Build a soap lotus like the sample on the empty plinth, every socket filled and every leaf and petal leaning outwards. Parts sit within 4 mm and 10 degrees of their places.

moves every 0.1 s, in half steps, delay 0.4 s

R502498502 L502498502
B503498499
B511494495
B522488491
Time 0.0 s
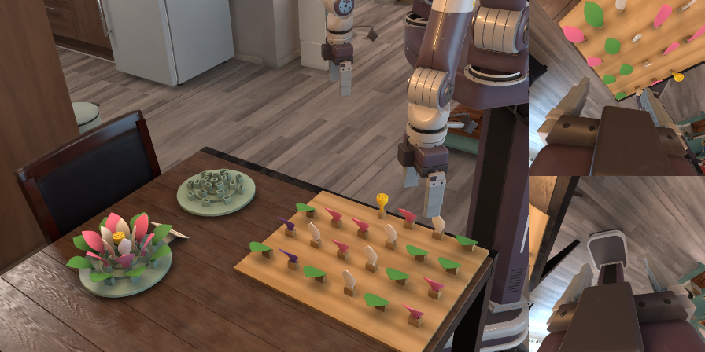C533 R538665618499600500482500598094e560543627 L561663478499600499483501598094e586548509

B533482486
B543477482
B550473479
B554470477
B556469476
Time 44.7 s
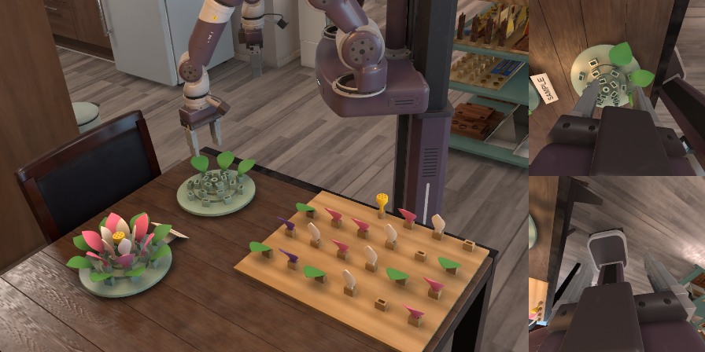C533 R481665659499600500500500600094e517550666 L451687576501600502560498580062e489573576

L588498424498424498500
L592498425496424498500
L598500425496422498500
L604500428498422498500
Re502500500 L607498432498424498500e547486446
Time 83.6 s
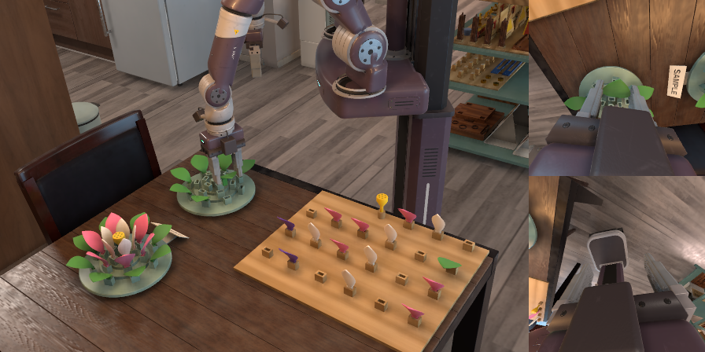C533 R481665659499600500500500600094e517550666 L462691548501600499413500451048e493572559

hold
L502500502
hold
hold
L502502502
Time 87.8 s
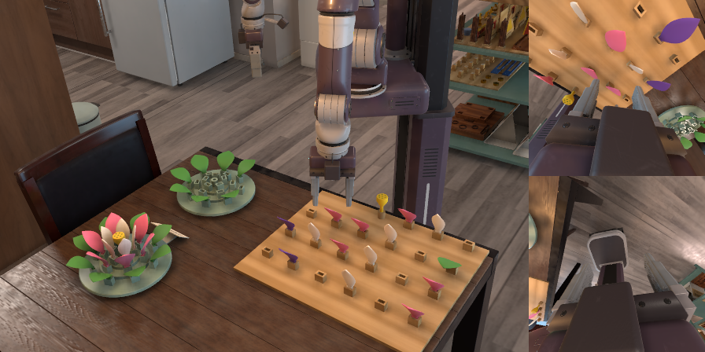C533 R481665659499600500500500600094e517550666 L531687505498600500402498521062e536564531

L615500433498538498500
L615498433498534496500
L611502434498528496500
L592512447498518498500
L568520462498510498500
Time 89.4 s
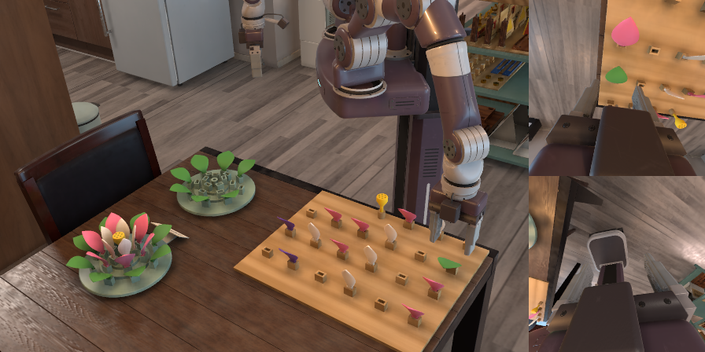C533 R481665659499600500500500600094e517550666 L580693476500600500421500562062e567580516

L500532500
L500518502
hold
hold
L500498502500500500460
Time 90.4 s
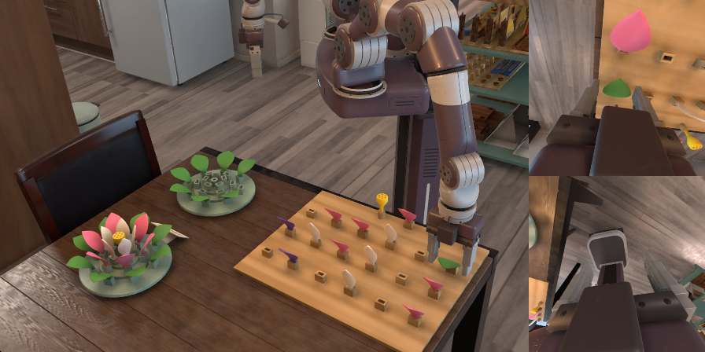C533 R481665659499600500500500600094e517550666 L580705476501600499421501562048e568589512

hold
hold
hold
hold
L500482502
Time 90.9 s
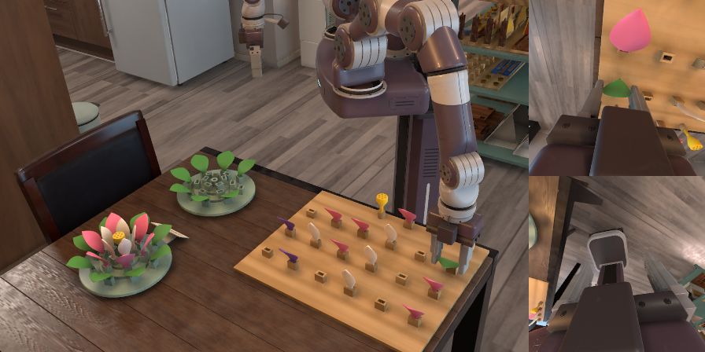C533 R481665659499600500500500600094e517550666 L580705476501600499421501562048e568589512

L500462500
L500434500
L496416504
L474406518500496500500
L449410531500488500500
L419442548502468500500
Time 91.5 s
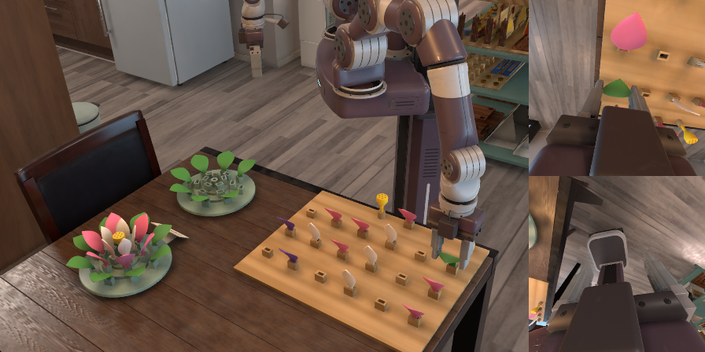C533 R481665659499600500500500600094e517550666 L580698475501600499421501561048e567583515

L396478560502450500500
L385498565502438502500
L385500567502436502500
L387500569500436502500
L387500571500438502500
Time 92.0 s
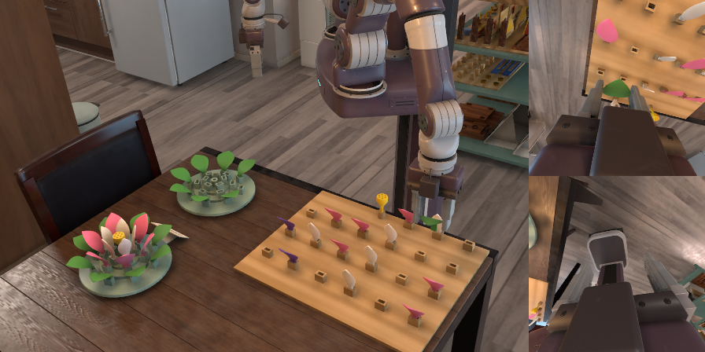C533 R481665659499600500500500600094e517550666 L561681486502600498407503538048e556567525

L388500573500442502500
L390502576500444502500
L392502580500444502500
L395500582502446504500
L399500587502446504500
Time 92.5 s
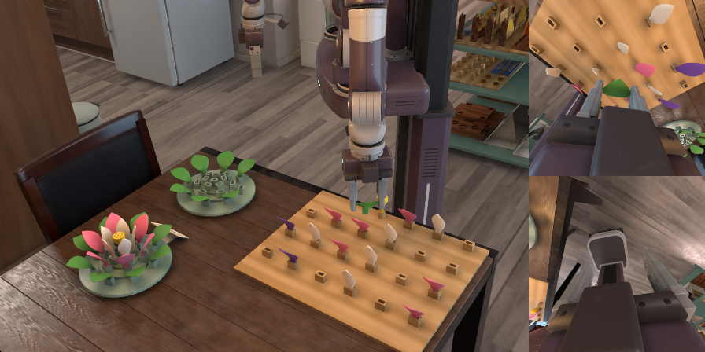C533 R481665659499600500500500600094e517550666 L531682504503600498402502483048e538562533

L403502591500446502500
L404502593500446502500
L408502596502446504500
L412502600502444504500
L414502602502442502500
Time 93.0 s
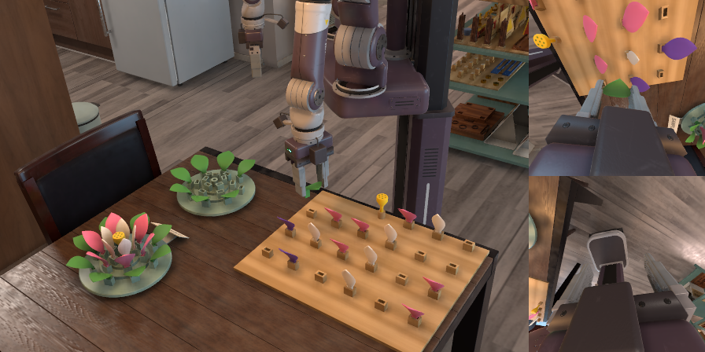C533 R481665659499600501500499600094e517550666 L507682524503600498419501442048e521560545

L416500602502444502500
L422502599502450502500
L438514582502466502500
L454522560502482502500
L475524532502492502500
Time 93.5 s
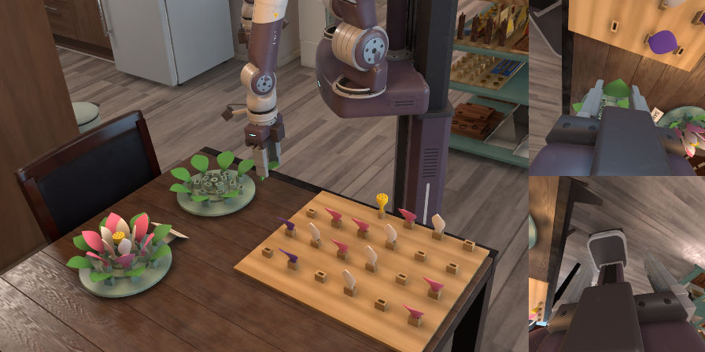C533 R481665659499600500500500600094e517550666 L483683550502600499457500410048e507562561

L491520511
L500512502
hold
hold
hold
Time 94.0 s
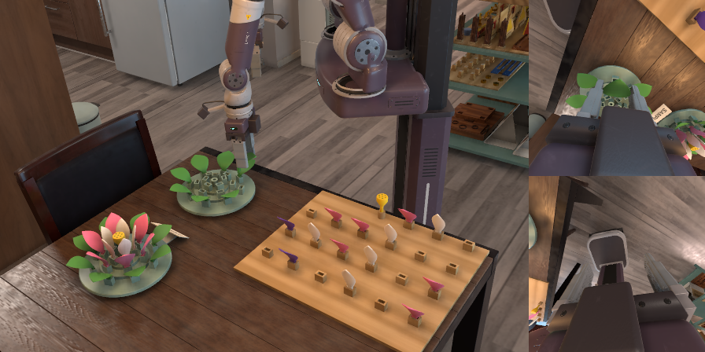C533 R481665659499600500500500600094e517550666 L472688563502600500473500404048e499567568

L502510500500500504500
L504522500499500506500
L504532500
L502536500
L502530500500500502500
L502518500
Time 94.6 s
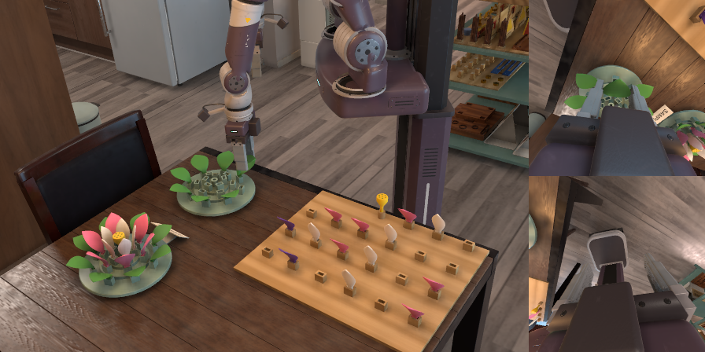C533 R481665659499600500500500600094e517550666 L472690563500600500474500404048e497569567

hold
hold
L502498502
hold
hold
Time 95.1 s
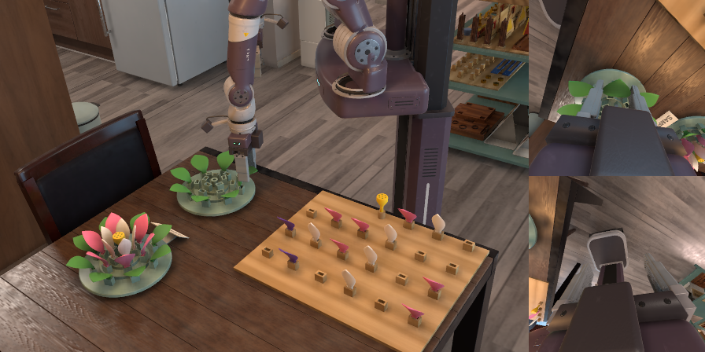C533 R481665659499600500500500600094e517550666 L473698563499600500473499404048e493574566

L502500500500502500500
L504502500498502500500
L504508500
L502514500
L502518500500500500500
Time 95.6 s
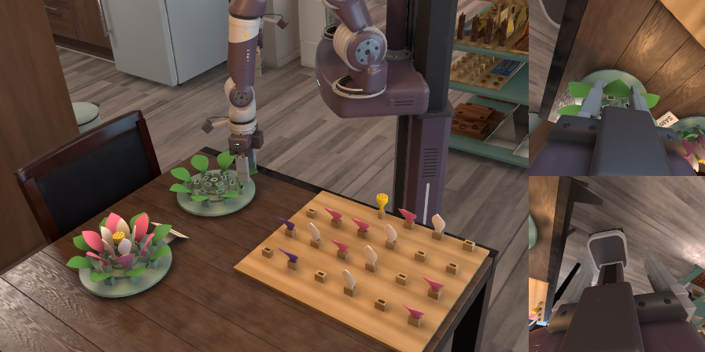C533 R481665659499600500500500600094e517550666 L472698563499600500473499404048e493574567

L502518500
L502514500
L502508500
L502504500
hold
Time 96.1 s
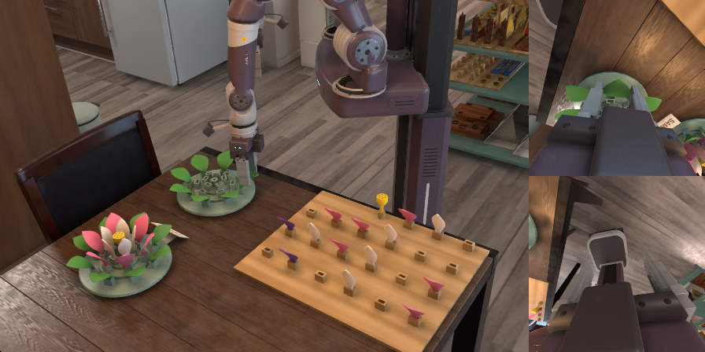C533 R481665659499600500500500600094e517550666 L473702563499600499473499404048e491577566

hold
hold
hold
hold
hold
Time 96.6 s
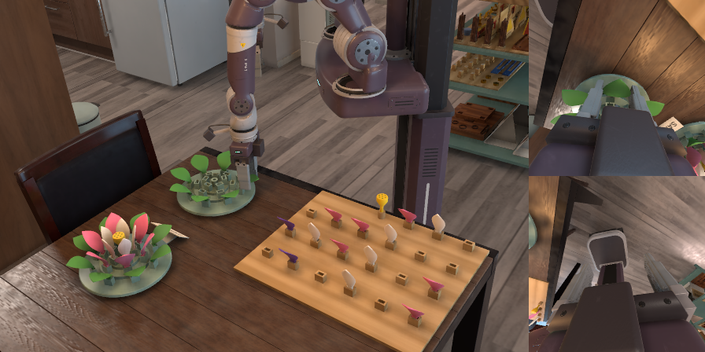C533 R481665659499600500500500600094e517550666 L473703563499600499473499404048e490578566

hold
L502500500500500500510
hold
hold
L502498500
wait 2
L502482500
L502462500
L503438492
L502422478500504500500
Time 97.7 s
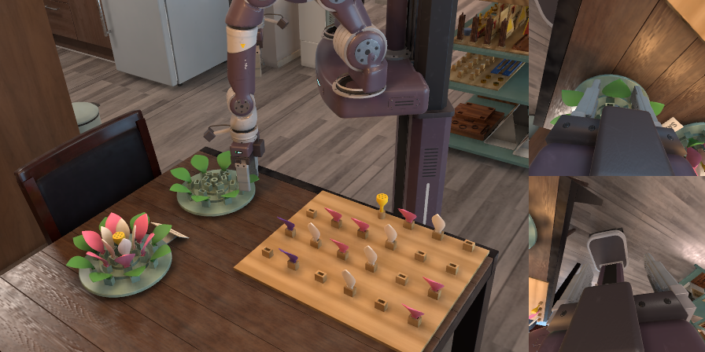C533 R481665659499600500500500600094e517550666 L473703563499600499473499404058e490579566

L509436445500528498500
L517462413500552498500
L528484394502566498500
L545494390500570500500
L561498393500566500500
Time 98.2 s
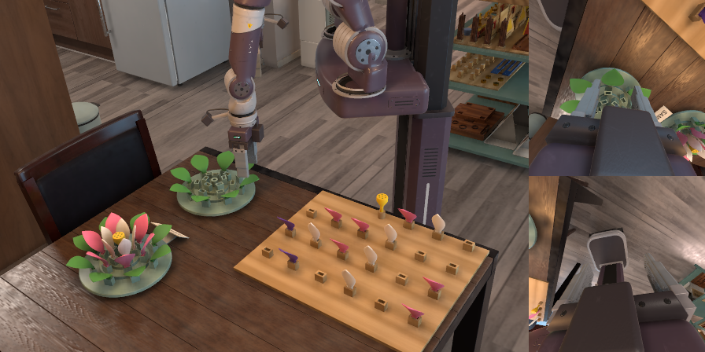C533 R481665659499600500500500600094e517550666 L474689557499600499465498406058e500567564

L574498401498562500500
L587498410498556498500
L597500417498552498500
L604500428498550500500
L611498438498548500500
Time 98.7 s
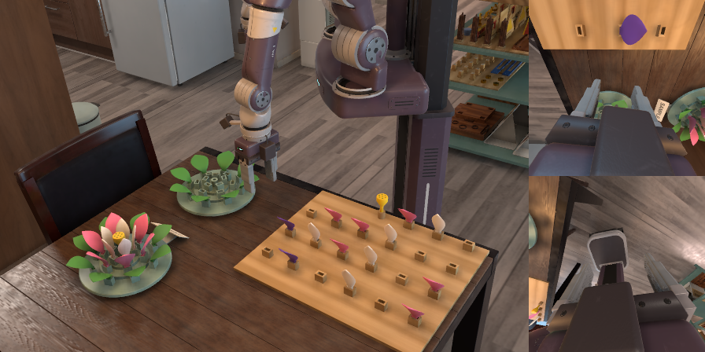C533 R481665659499600500500500600094e517550666 L486687529498600501418499442058e509566547

L617498451498548498500
L620500464498548498500
L623500476498550498500
L626498488498552498500
L628498503498554498500
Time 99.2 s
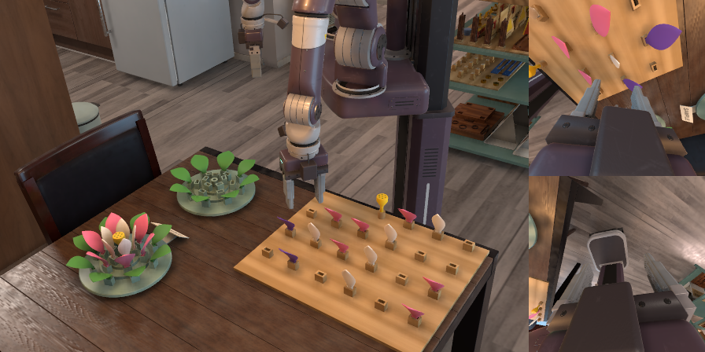C533 R481665659499600500500500600094e517550666 L516687510498600501401498489058e526565535

L627500514498556498500
L620500530498560496500
L610502543498560496500
L588510541498544498500
L561520534500526498500
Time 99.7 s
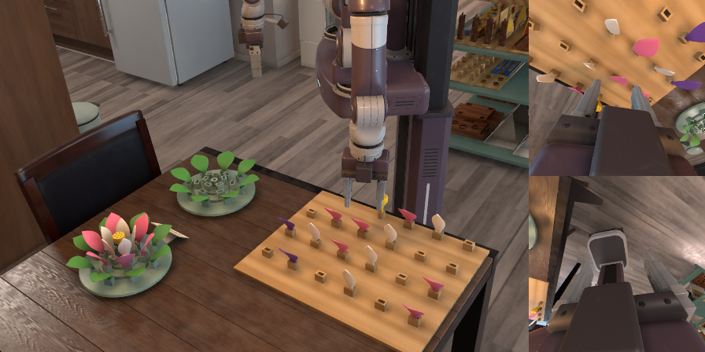C533 R481665659499600500500500600094e517550666 L546687508498600500405498532058e547564533

L532524521
L513520509500504496500
L502512504
L500504502
hold
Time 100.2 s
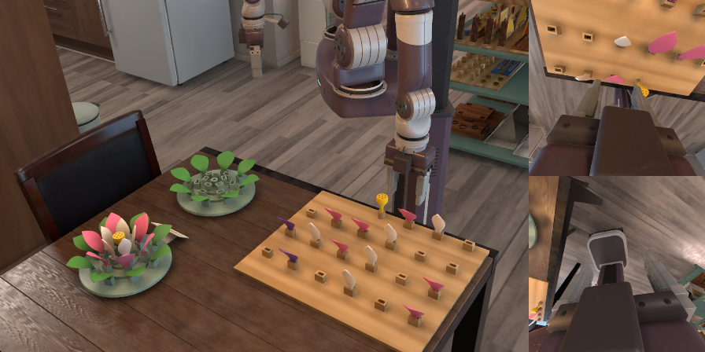C533 R481665659499600500500500600094e517550666 L566691516499600500421499561058e561566535

hold
L502512502
L502526502498500500500
L500534502
Re502500500 L500538502e511532467
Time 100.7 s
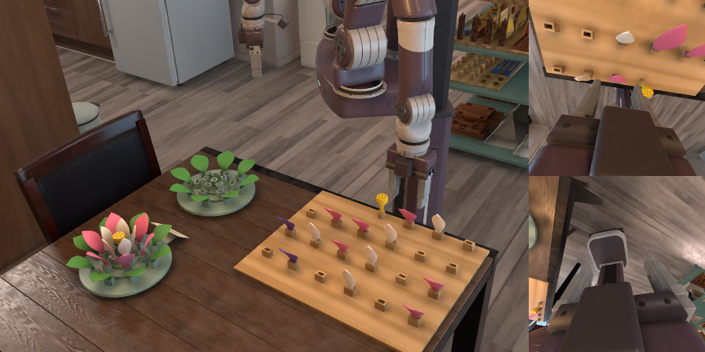C533 R481665659499600500500500600094e517550666 L566692516500600500421500562058e561567533

Re504500500 L500534502e512530461
L500528502e509524469
L500516502e504516482
Le501506494
hold
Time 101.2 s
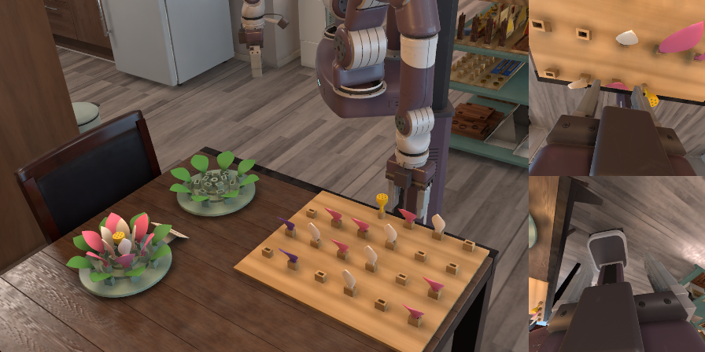C533 R481665659499600500500500600094e517550666 L566702517500600499421501562058e564575526

L500496502498500500460
L500498502498500500460
L502498502500500500460
L500498502500498500490
L500500502500500500490
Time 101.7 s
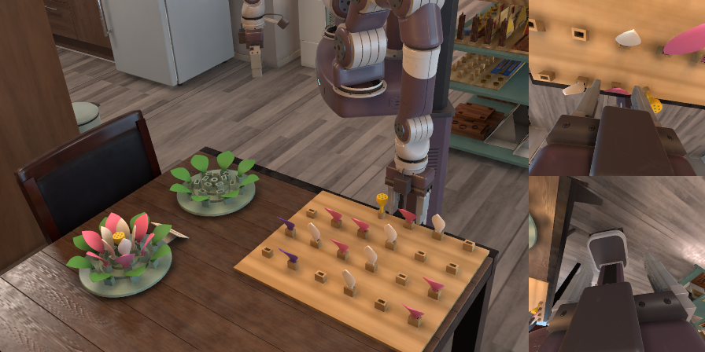C533 R481665659499600500500500600094e517550666 L566703517500600499421501562045e564576524

L500500502500500500490
hold
hold
hold
hold
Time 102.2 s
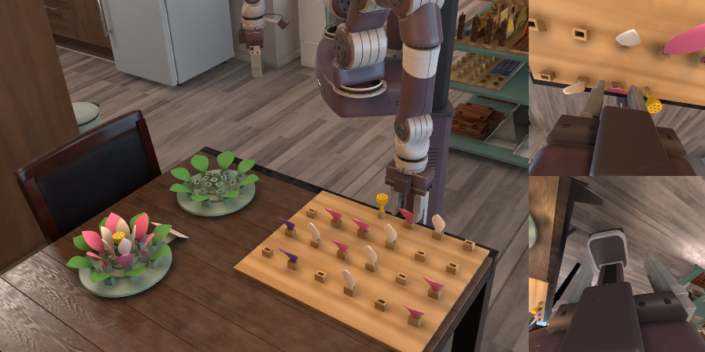C533 R481665659499600500500500600094e517550666 L566703517500600499421501561044e564576524

L500482502
L500464502
L500438502500500502500e485448549
L496420500500500504500e481436567
L479406490500496504500e465432571
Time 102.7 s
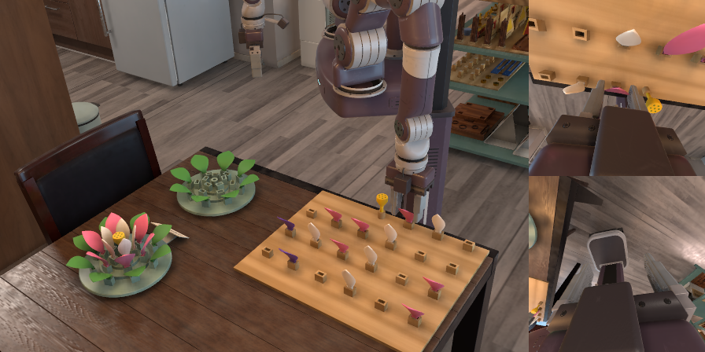C533 R481665659499600500500500600094e517550666 L566702517500600499421501561044e564575525

L456406480502486504500e454436560
Re498498500 L421436468504466502500e443458527
L393470463504446502500e438486496
Re502500500 L379490468504438502500e433498485
L373494480502438504500
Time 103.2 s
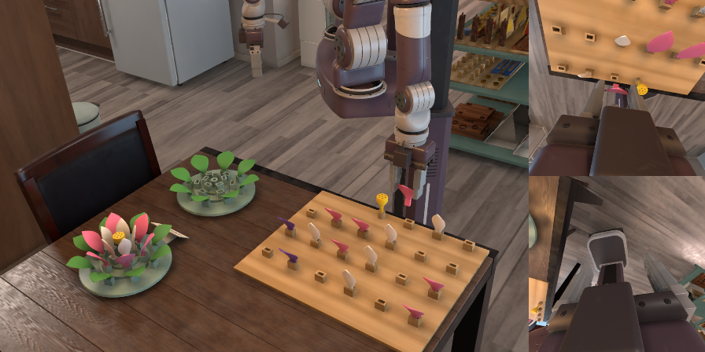C533 R481665659499600500500500600094e517550666 L562681515499600498418500558044e556559540

L370494497502442504500
L370492511502446502500
L373492524504450502500
L376494534504452502500
L379496546502452502500
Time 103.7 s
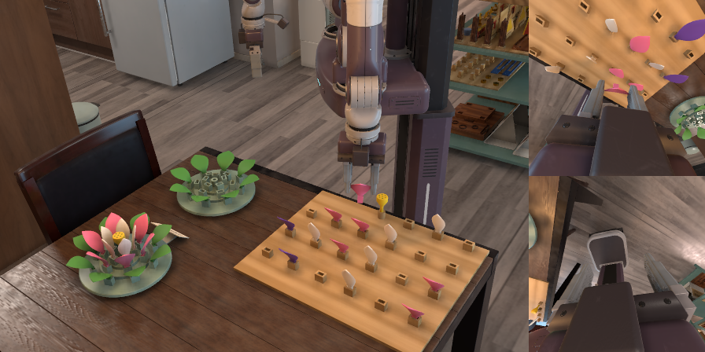C533 R481665659499600500500500600094e517550666 L527677509499600500400499504044e538557539

L384494557502452500500
L391494570502450500500
L396494578502448500500
L405494587500446500500
L414494594498442500500
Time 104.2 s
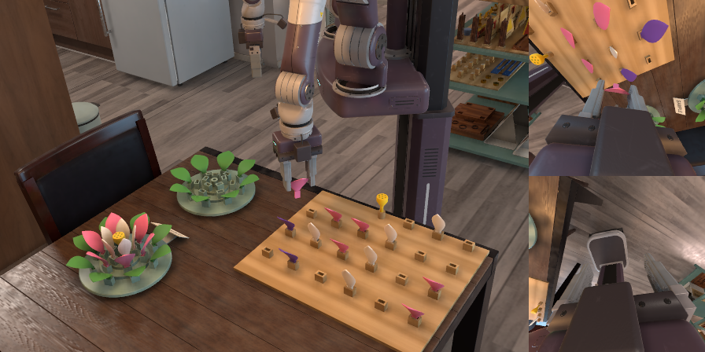C533 R481665659499600500500500600094e517550666 L495676520500600501408500461044e520558544

L426492603498434500500
L437492608498430500500
L453492608498426500500
L468496599500428500500
L482504583502446500500
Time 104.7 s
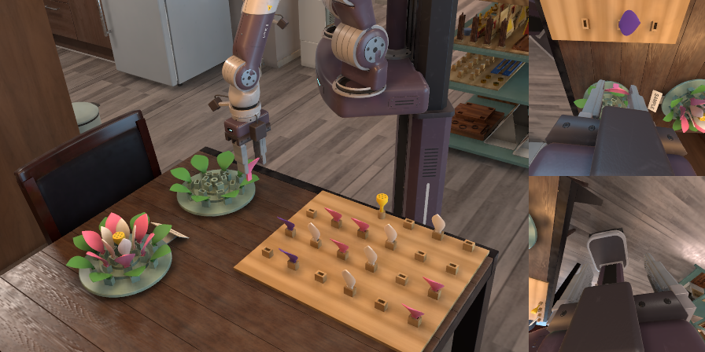C533 R481665659499600500500500600094e517550666 L474675541501600500436500423044e507558558

L490516565502466502500
L496520538
L501520514
L502512502500498500500
hold
